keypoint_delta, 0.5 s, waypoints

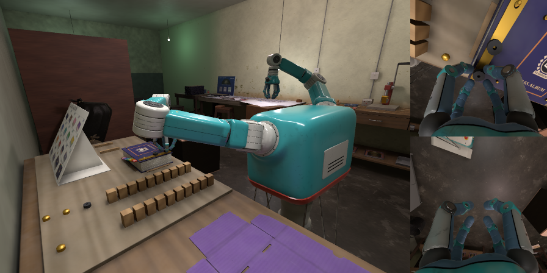R 405 136 1228, 1 100 0, -15 0 99, 28, tips 0 -21 123, 21 0 123, 0 21 124, -21 0 123. L -187 322 848, 1 100 0, -93 1 -36, 26, tips 0 20 123, 21 0 123, 0 -20 123, -20 0 123. Base. Camera 410, 0 30 95, 100 1 0

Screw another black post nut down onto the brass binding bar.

R500500500500500496499500505t500500500i500500500m500499500r500500500 L500502500535500479467501522t500496500i494500500m500504500r505500500 B500500500
